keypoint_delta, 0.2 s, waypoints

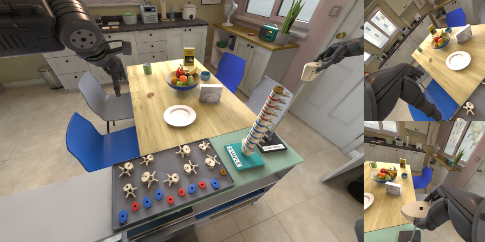R 490 220 514, -44 89 12, 27 0 96, 22, tips 12 14 105, 13 61 105, 6 38 53, -9 35 47, -18 35 43. L -189 229 398, 0 100 0, 14 0 -99, 81, tips 13 10 103, 18 -89 104, 3 -90 105, -11 -90 102, -24 -88 86. Base. Head -8 44. Camera 664, 0 70 72, 100 0 0

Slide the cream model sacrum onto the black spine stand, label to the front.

R500507500505500514496500485t502522494i503478493m500500500r500500500l500500500 L500500500 B500500500 E500500
